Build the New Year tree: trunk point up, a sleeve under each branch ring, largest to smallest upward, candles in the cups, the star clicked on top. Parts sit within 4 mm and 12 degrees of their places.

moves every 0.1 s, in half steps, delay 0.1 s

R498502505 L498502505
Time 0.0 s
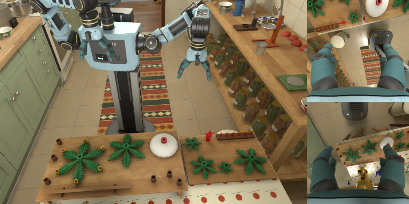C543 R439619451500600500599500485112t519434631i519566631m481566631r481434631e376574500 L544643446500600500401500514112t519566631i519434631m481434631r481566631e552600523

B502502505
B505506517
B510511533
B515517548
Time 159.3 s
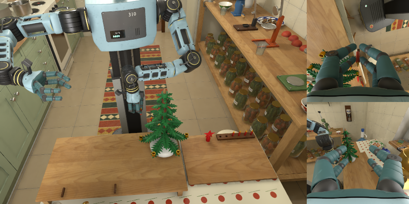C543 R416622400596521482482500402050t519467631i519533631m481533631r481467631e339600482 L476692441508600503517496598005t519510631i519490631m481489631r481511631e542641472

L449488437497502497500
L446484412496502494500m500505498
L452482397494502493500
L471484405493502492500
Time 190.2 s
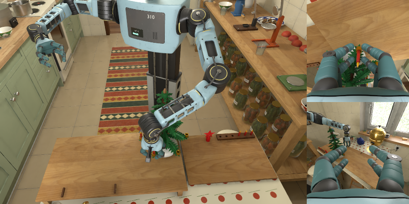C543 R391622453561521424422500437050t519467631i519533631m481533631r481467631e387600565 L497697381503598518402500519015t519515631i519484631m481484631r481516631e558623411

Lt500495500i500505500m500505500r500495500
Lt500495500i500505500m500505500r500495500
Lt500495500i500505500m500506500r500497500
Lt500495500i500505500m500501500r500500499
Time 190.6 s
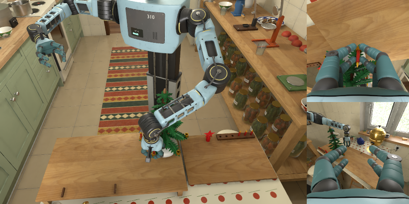C543 R391622453561521424422500437050t519467631i519533631m481533631r481467631e387600565 L497697381503598518402500519003t519509631i519490631m481489632r481512632e558623411

Lt500496500i500505500m500500499r500500499
Lt500493496i500510495m500513494r500486494
Lt500484490i500525484m500529483r500471484
Lt500489493i500518489m500522489r500478490
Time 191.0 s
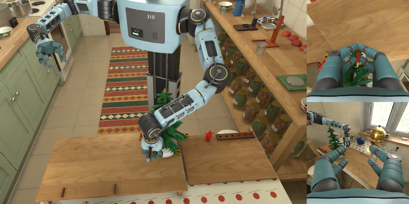C543 R391622453561521424422500437050t519467631i519533631m481533631r481467631e387600565 L497698381503598518402500519000t519505631i519494631m481490631r481511631e558623411

Lt500497498i500507496m500511496r500489496
Lt500501500i500501499m500506498r500494498
Li500501499m500506498r500494498
Li500501499
hold
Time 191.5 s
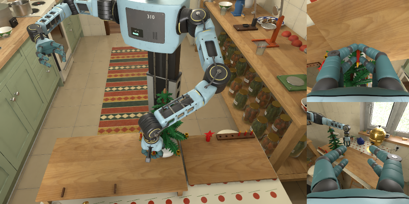C543 R391622453561521424422500437050t519467631i519533631m481533631r481467631e387600565 L497697381503598518402500519000t519507630i519493630m481490632r481511631e558623411

L502500501
L501502498
L499506493
L499512493
L500518496t500498500i500503499
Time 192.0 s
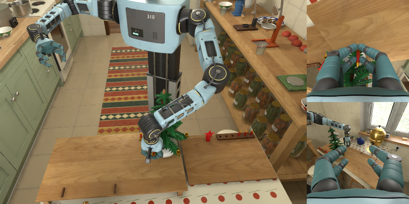C543 R391622453561521424422500437050t519467631i519533631m481533631r481467631e387600565 L497698380503598518402500519000t519507630i519493630m481490632r481511631e557623411

L501520498
L502520501t500498499
L502516501t500498499
L502514501
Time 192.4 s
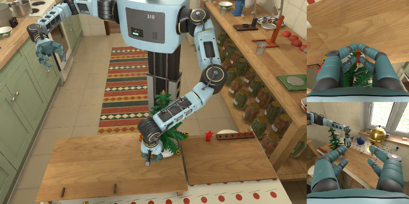C543 R391622453561521424422500437050t519467631i519533631m481533631r481467631e387600565 L496702380503598518402500519000t519506630i519493630m481490631r481511631e555624411

L502510501
hold
L504496502e502492496
L504488502
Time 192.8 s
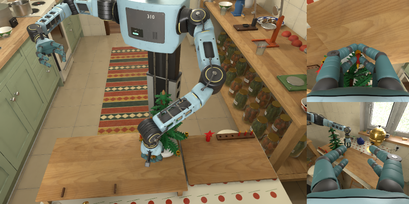C543 R391622453561521424422500437050t519467631i519533631m481533631r481467631e387600565 L496703380503598518402500519000t519506630i519493630m481490631r481511631e554625412

L504488502
L502492501
hold
hold
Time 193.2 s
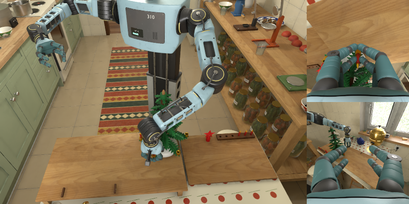C543 R391622453561521424422500437050t519467631i519533631m481533631r481467631e387600565 L496701380503598518402500519000t519506630i519493630m481490631r481511631e555623411

hold
Lt500499500i500502499m500505498r500495498
Lt500505500i500496500m500499499r500501499
L504498502t500512501i500490501m500492500r500507500
Lt500513501i500488501m500490500r500509500
Lm500491500r500508500
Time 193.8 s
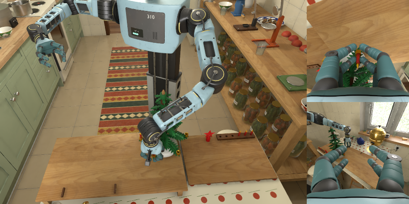C543 R391622453561521424422500437050t519467631i519533631m481533631r481467631e387600565 L496701380503598518402500519009t519513631i519488631m481487631r481514631e555623411

hold
Lm500498500
hold
hold
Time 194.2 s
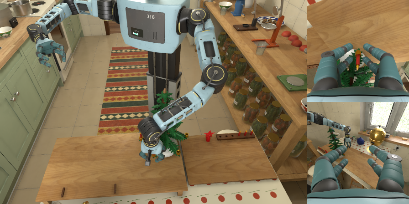C543 R391622453561521424422500437050t519467631i519533631m481533631r481467631e387600565 L496701380503598518402500519023t519520632i519481631m481480631r481520631e555623411

hold
hold
L504494506
L505490509
L505490509
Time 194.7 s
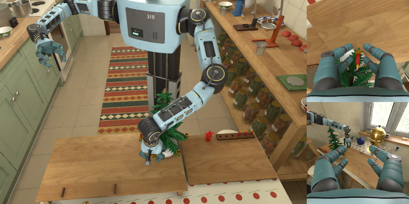C543 R391622453561521424422500437050t519467631i519533631m481533631r481467631e387600565 L496700380503598517402500519024t519520632i519480631m481480631r481520631e556623411

hold
hold
hold
Lt500494500i500506500m500506500r500495500
hold
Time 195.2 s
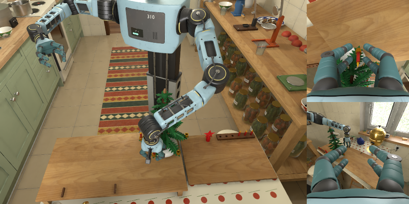C543 R391622453561521424422500437050t519467631i519533631m481533631r481467631e387600565 L497700381503598517402500519023t519520632i519480631m481480631r481520631e557623411

Lt500494500m500506500
Lt500494500i500506500m500506500r500495500
Lt500494500i500506500m500506500r500495500
Lt500494500i500506500m500506500r500495500
